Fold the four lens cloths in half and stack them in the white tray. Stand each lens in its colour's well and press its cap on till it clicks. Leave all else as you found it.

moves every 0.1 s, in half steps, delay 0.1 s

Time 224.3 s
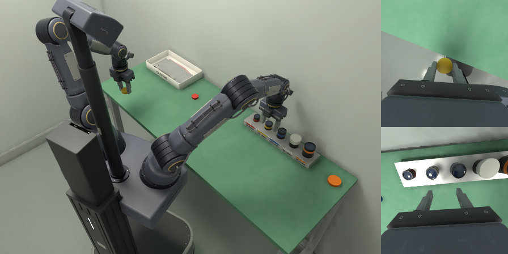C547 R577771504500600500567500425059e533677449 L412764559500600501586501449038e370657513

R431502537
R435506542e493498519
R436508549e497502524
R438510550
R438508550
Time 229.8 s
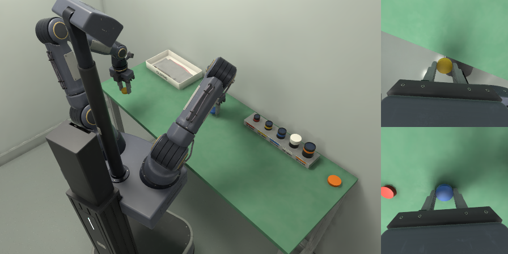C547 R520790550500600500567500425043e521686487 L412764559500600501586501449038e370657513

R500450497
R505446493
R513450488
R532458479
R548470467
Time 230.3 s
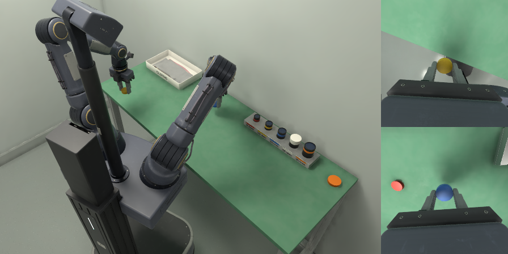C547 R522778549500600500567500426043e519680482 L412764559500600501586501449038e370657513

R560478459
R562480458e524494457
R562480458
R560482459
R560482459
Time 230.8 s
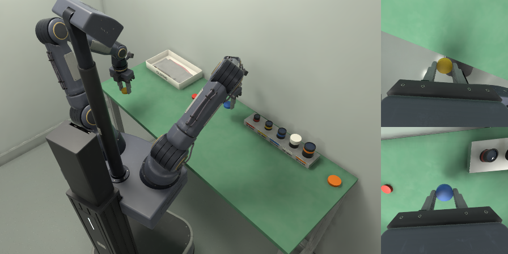C547 R539772537500600500567500426043e525677469 L412764559500600501586501449038e370657513

R560482459
R560488459
R562494458
R562498458
R565498458
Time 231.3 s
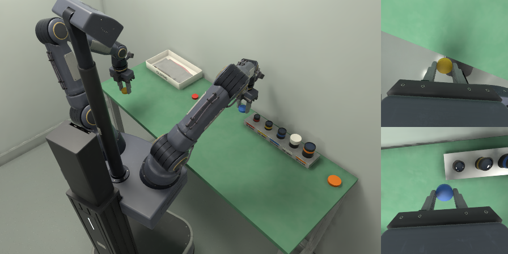C547 R554769528500600500567500426043e528676463 L412764559500600501586501449038e370657513

R562498461
R563498459
R562498458
R563498459501500499500
R563500459
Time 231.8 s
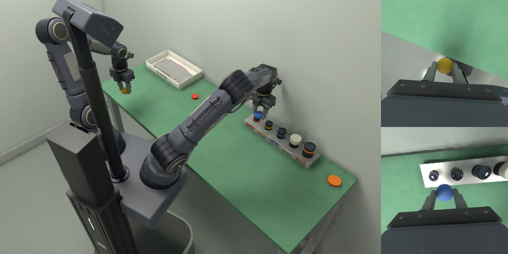C547 R571769517500600500567500426043e532678457 L412764559500600501586501449038e370657513

R562500458
R560498459e524520484
R556498463
R548500467
R543500473
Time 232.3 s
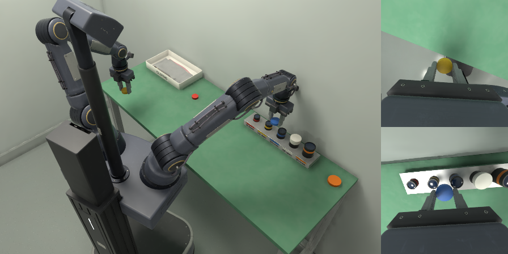C547 R588769507500600500567500426043e537682453 L412764559500600501586501449038e370657513

R532500479
R524502484
R512506489
R503508495
R499506499
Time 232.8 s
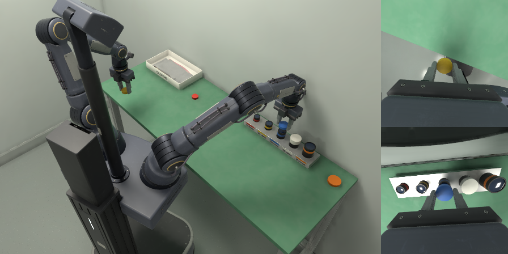C547 R595771502500600500567500426043e540686452 L412764559500600501586501449038e370657513

hold
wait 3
R497500500
R496502498
R496504498
R497506497
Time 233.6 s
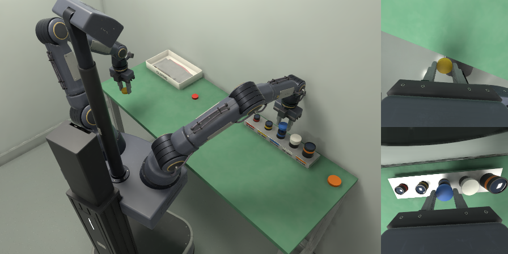C547 R594772502500600500567500426043e540686452 L412764559500600501586501449038e370657513

R499506499
R499506499
R499504499
R499506499
R497506500
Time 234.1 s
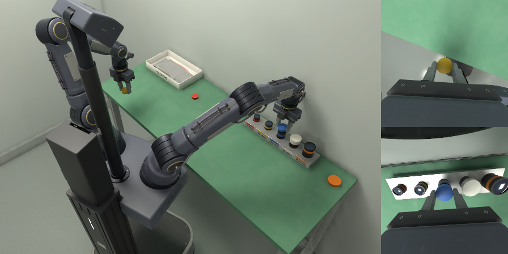C547 R594774502500600500567500426043e540687452 L412764559500600501586501449038e370657513

R497506500
R499504499
R499504499
R499506499
R499506499
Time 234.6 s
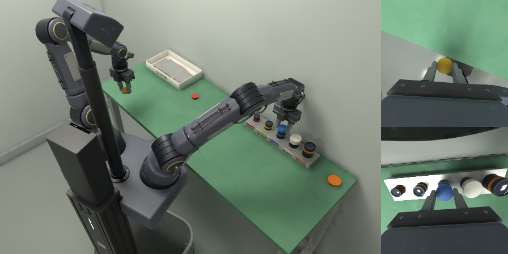C547 R594776502500600500567500426043e541687453 L412764559500600501586501449038e370657513

R499506499
R499504499
R499506499
R497506500
R496506498
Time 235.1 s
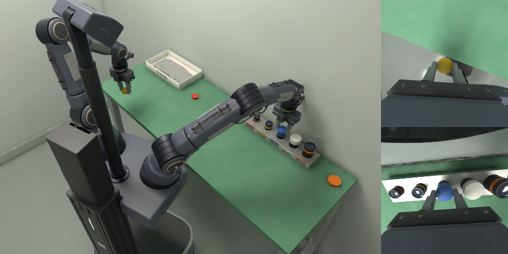C547 R594778502500600500567500426043e541688453 L412764559500600501586501449038e370657513

R497504497
R499504499
hold
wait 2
R499504499
hold
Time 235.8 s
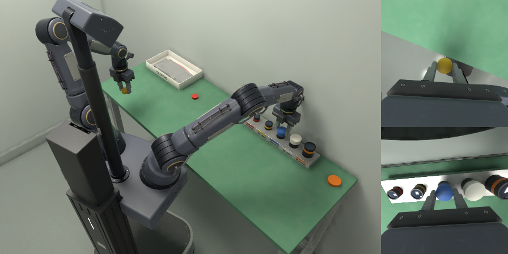C547 R594779502500600500567500426043e542688453 L412764559500600501586501449038e370657513

R499506499
R499508499
hold
R499510499
R499512499
hold
R496512498
R496514498
hold
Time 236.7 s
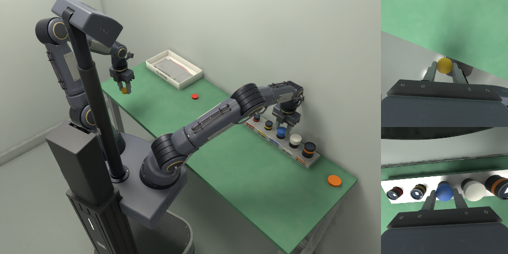C547 R594779502501600500567500426043e542689453 L412764559500600501586501449038e370657513

R497516497
R497518497
R497520497
hold
R497520497
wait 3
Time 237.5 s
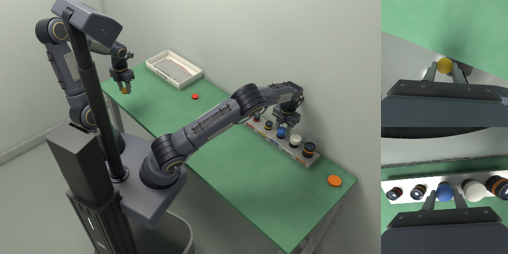C547 R594780502501600501567500426043e542689453 L412764559500600501586501449038e370657513

R497514497
R497510497
R496506498
R496502498
R496498498
R497496497
R497494497
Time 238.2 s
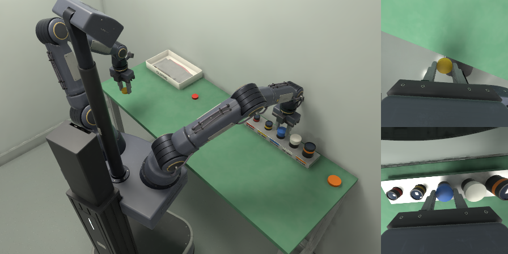C547 R594780502500600500567500426043e542688453 L412764559500600501586501449038e370657513

hold
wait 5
R497498500
R497500500
R499502499
hold
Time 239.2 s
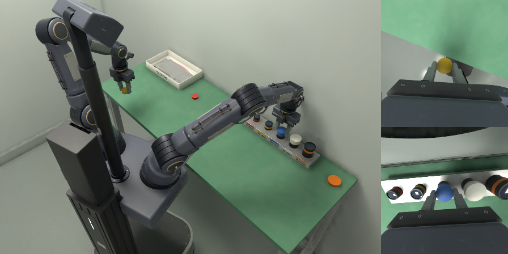C547 R594780502500600500567500426043e542688453 L412764559500600501586501449038e370657513

R499500499
hold
hold
R497500500500500500515
R497500500500500500508
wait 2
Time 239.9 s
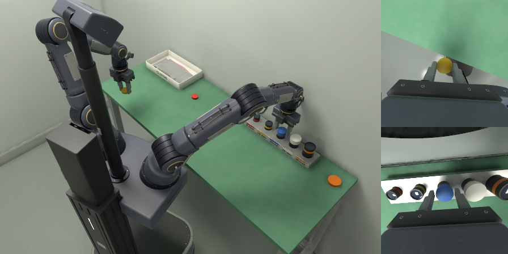C547 R594780502500600500567500426058e542689453 L412764559500600501586501449038e370657513

hold
hold
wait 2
R499492499
R499484499
R499474499
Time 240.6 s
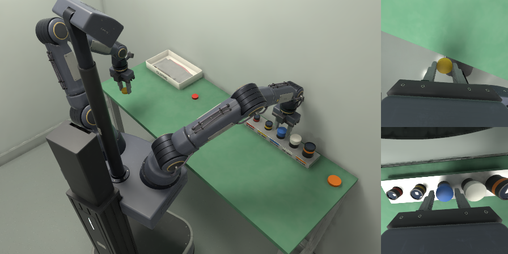C547 R594779502500600500567500426051e542688453 L412764559500600501586501449038e370657513

R497470500
R491468502
R484470509
R468480518
R453492526
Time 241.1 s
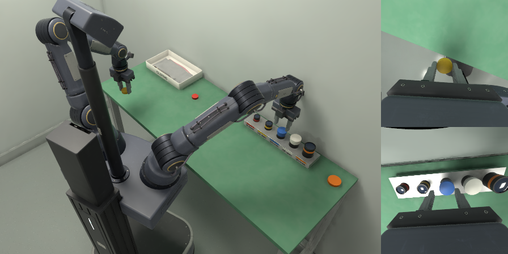C547 R592772504500600500567500426051e539685453 L412764558500600501586501449038e370657513

R441498537
R433500542
R431500543
R430500544e488490516
R428500546
